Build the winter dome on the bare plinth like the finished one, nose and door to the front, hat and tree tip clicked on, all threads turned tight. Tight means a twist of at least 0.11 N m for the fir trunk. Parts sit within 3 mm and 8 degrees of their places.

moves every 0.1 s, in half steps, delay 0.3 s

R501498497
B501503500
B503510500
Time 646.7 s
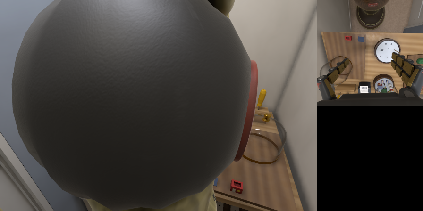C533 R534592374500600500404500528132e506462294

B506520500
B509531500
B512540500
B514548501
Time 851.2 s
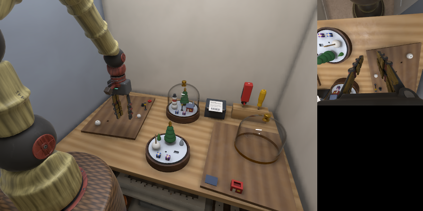C533 R450623426501600499406501535046e432474361

R404514559
R407520560
R408526559
R413538555
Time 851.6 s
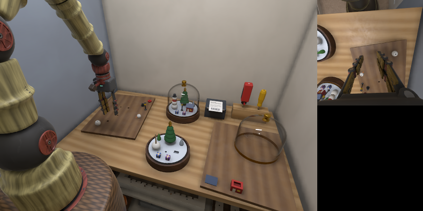C533 R432625437501600499406501535046e426477368

R419550550
R437568540
R455578527
R476568511
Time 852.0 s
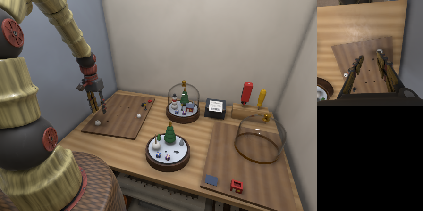C533 R413632450501600499406501535046e418484379

R492546501
R500522496
hold
R501498497
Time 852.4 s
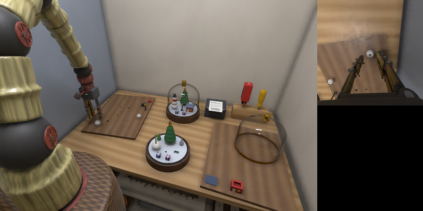C533 R405647456500600499406501535046e412496392

hold
R500500500
R499506498
R500516496
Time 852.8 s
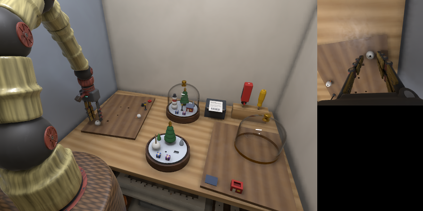C533 R405648455500600499406500535046e412496392

R500526496
R500530496
R500526496
R500518496
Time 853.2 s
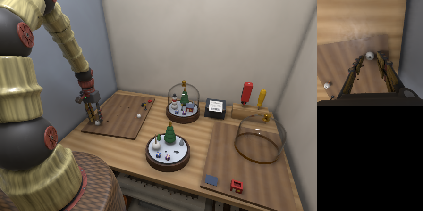C533 R404652455500600499406500535046e412499394

R501506497
hold
R501496497502500499481
hold
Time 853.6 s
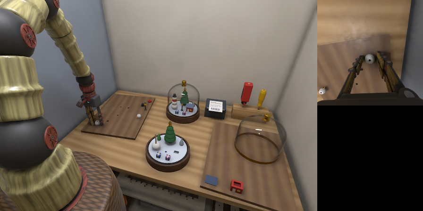C533 R404657455500600499406500535046e412501396

R501496497
hold
hold
hold
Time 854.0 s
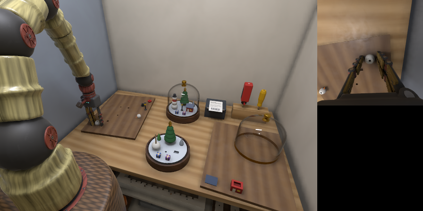C533 R404657455500600500406500535041e412501396

hold
hold
R501496497500500500495
hold
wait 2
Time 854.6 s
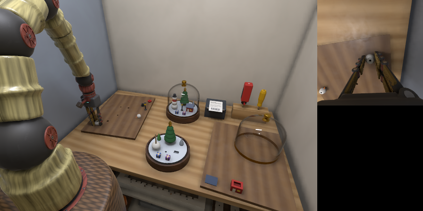C533 R404657455500600500406500535030e412501396

hold
hold
hold
R503496497
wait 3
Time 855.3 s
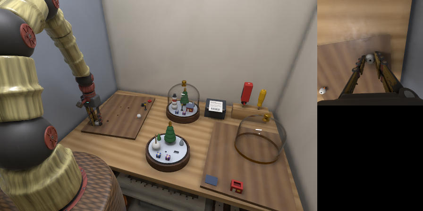C533 R404657455500600500406500535030e412501396

R504480498500500500490
R505462496
R517438488
R535426475
R556424464
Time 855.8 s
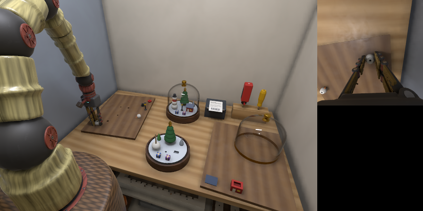C533 R405654455500600500406500535030e412499394

R571434452
R579448446
R584458444
R588466442
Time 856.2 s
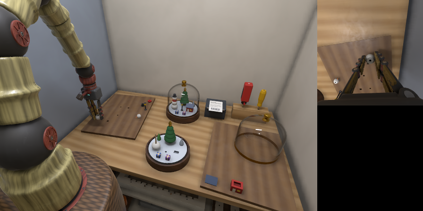C533 R413640449500600500406500535029e418487383

R590470442
R589474440
R589474440
R591474439
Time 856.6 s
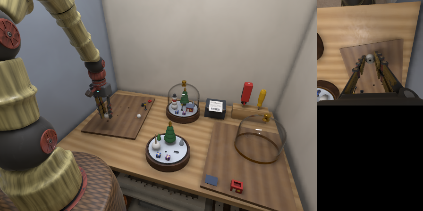C533 R431632438500600501406499535029e427480371

R591474439
R591474439
R591474439
R591474439
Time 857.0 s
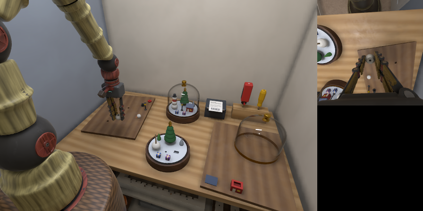C533 R450627425500600501406499535029e434475361

R591474439
R590474442
R590474442
R586480443497500499500
